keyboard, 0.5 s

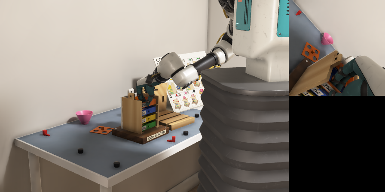R 3 368 1364, -1 96 29, -77 -19 61, 2, tips 15 37 124, 24 54 126, 6 54 125, -10 43 56, -22 42 50. Base. Camera 516, 0 24 97, 100 1 0

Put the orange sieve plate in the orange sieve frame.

> z10 thumb 0 -3 0 index 0 7 0 middle 0 6 0 ring 0 -2 4 little 0 -1 3
